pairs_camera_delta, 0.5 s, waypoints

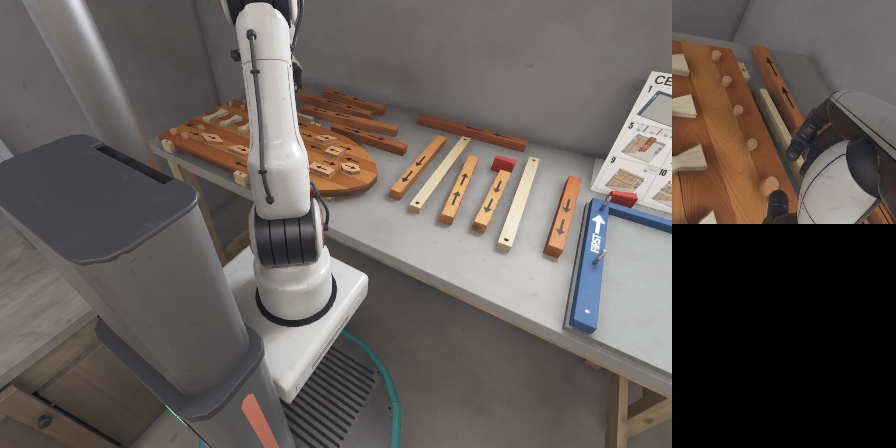R -182 -376 1085, 1 73 69, -12 -68 72, 23, tips 24 35 155, 24 98 157, 9 62 105, -14 57 94, -30 55 85. Base. Camera 1409, -1 -73 -69

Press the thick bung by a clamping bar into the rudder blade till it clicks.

position x=-1 y=+3 z=+3 rotation rx=+0.1 ry=-3.5 rz=-3.1 grip=-1 thumb thumb_x=+0 thumb_y=+0 thumb_z=+0 index index_x=+0 index_y=+0 index_z=+0 middle middle_x=+0 middle_y=+0 middle_z=+0 ring ring_x=+0 ring_y=+0 ring_z=+0 little little_x=+0 little_y=+0 little_z=+0
